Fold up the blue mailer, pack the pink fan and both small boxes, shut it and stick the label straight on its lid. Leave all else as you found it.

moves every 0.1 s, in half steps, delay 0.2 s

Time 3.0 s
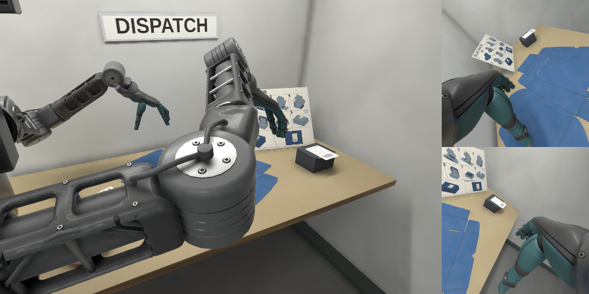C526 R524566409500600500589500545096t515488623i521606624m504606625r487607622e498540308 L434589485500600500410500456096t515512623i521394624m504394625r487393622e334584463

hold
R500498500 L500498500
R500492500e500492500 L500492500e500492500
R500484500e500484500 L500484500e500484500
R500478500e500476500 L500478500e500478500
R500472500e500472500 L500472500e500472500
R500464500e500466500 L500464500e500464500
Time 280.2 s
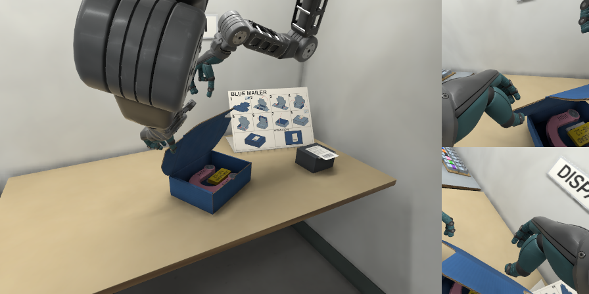C526 R482550466498600502418498557045t515517624i523577625m506577626r490540566e571519511 L461587431520586547582511444026t516473624i523433625m506431625r490460565e484507316

R497498502499500498500 L501506502t499505502i501497501m500498501r500500502
Lt499505501r500500501
Lm500497501r500500501
Lt500495500i500506500m500505500
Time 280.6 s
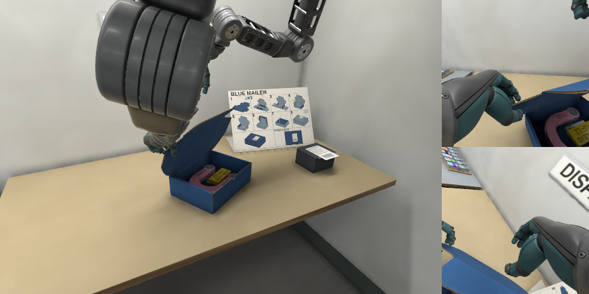C526 R480549467500600500418500557045t515517624i523577625m506577626r490540566e569519511 L462590432520586547582511444026t515473624i524433626m506432625r490460566e485509317

Lt500495500i500506500m500505500
Lt500495500i500507500m500505500
Lt500496500i500506500m500505500
Lt500496500i500506500m500505500
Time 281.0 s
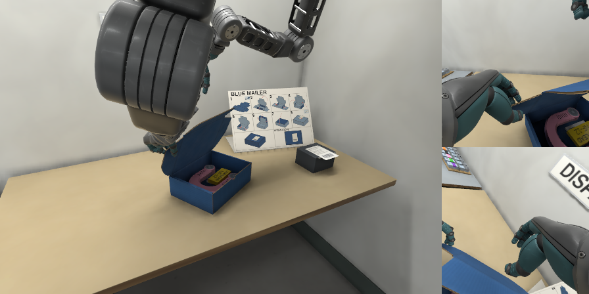C526 R480549467500600500418500557045t515517624i523577625m506577626r490540566e569519511 L462590432520586547582511444017t515469624i524438626m506437625r490460566e485509317

Lt500496500i500507500m500505500
Lt500496500i500507500m500505500
Lt500496500m500505500
Lt500496500m500506500
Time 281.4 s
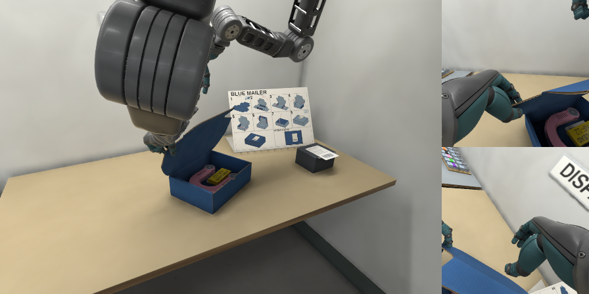C526 R480549467500600500418500557045t515517624i523577625m506577626r490540566e569519511 L462590432520586547582511444005t515465624i524446626m506443626r490460566e485509317

Lt500499500i499504499m500501500
Lt502485494i497510496m499506496r500500499
Lt504472487i495515493m499512492r500500497
Lt505464480i494519491m499516490
Lr500500497
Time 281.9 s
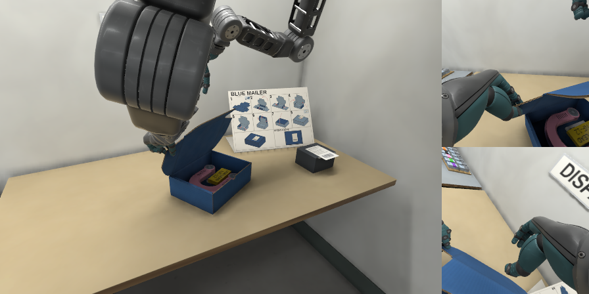C526 R480549467500600500418500557045t515517624i523577625m506577626r490540566e570519511 L462590432520586547582511444000t514462624i522450626m506447625r490460565e485509317

Li498520490r500500497
Li495519491m500516491
Lr500500497
L500500500
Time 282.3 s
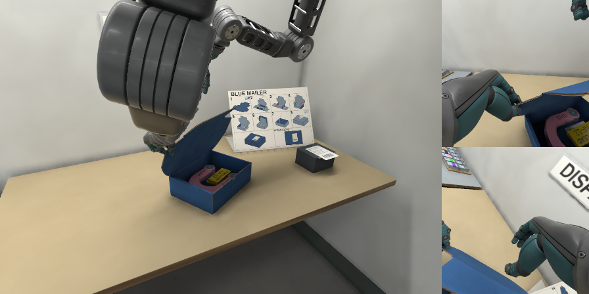C526 R480549467500600500418500557045t515517624i523577625m506577626r490540566e569519511 L461590432520586547582512444000t514462624i524451625m505447624r490460561e485509317

R498500501499502498500 L493496507498502497500r500499497
R495502503498502497500 L484492511495502493500
R492502506497500495500 L474490518493500490500
R490502507495498493500 L467490523492500488500i494518491r500499498
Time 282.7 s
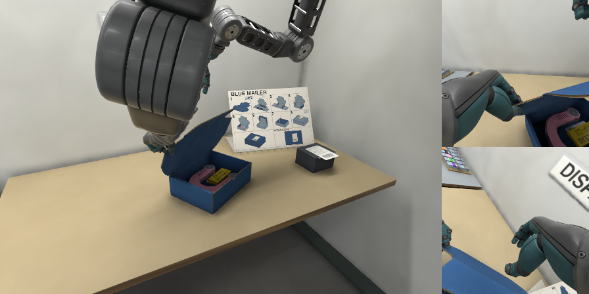C526 R480550467501600500418501557045t515517624i523577625m506577626r490540566e569520511 L460589433521586546582510444000t515462624i524451625m508448624r490459558e481508318

R488500508494500492500 L464490525492500488500
R488500508494500492500 L461492524492500488500
R490502507494500492500 L461496524492500488500
R488502508495500493500 L459496525492500488500
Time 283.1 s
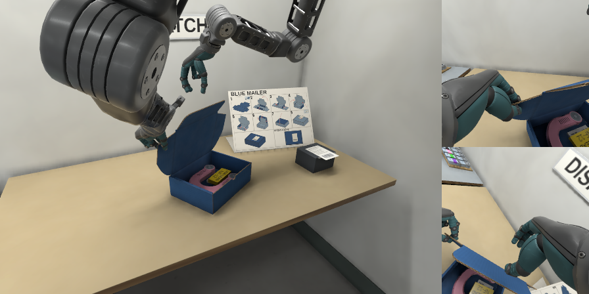C526 R478550468506600496418507557045t515517624i523577625m506577626r490540566e567520511 L454587438528587541583500444000t515461623i523450626m508448624r490458556e467506323

R488502508495500493500 L461498524492500488500e443486537
R488502508493500493500 L463502523492500488500
R488502508494500492500 L463506523492500488500
R490502507495500493500 L464510522492500488500
